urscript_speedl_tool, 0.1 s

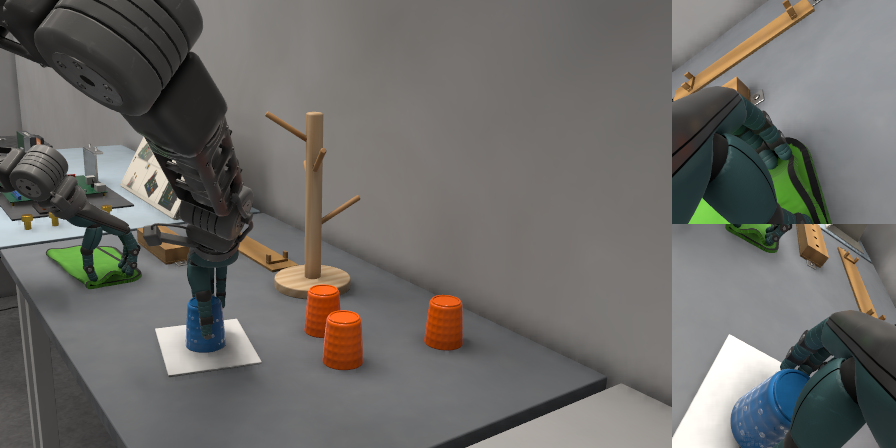R -184 413 953, 0 100 1, -24 -1 97, 75, tips 15 2 124, 21 92 125, 4 92 125, -13 93 122. L -404 443 1219, 1 100 0, -76 0 -65, 50, tips 15 -13 125, 21 -79 126, 4 -79 126, -12 -79 121. Base. Camera 1262, 1 27 96, 100 -2 0

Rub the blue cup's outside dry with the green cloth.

speedl(in_tool([0.000, 0.000, 0.000, 0.00, 0.00, 0.00]), a=5) # right
rq_move(56) # right
set_thumb([0.000, 0.000, 0.000]) # right
set_index([0.000, 0.000, 0.000]) # right
set_middle([0.000, 0.000, 0.000]) # right
set_ring([0.000, 0.000, 0.000]) # right
speedl(in_tool([-0.009, -0.002, 0.007, 0.00, 0.00, 0.00]), a=5) # left
rq_move(144) # left
set_thumb([0.000, 0.000, 0.000]) # left
set_index([-0.002, 0.025, 0.004]) # left
set_middle([0.000, 0.000, 0.000]) # left
set_ring([0.000, 0.011, 0.000]) # left
set_base([0.000, 0.000, 0.00])
